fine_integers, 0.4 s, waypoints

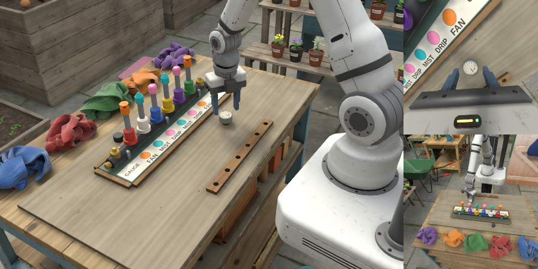R 495 -88 69, 0 -1 -100, -52 -86 1, 56. Base. Camera -104 746 752, 51 -61 -61, -78 -62 -4
49543,-8831,6888,30219,-8387,2,5632,0,0,0

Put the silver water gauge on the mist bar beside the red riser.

49608,-8830,4072,30323,-8279,-24,5632,2,0,-3
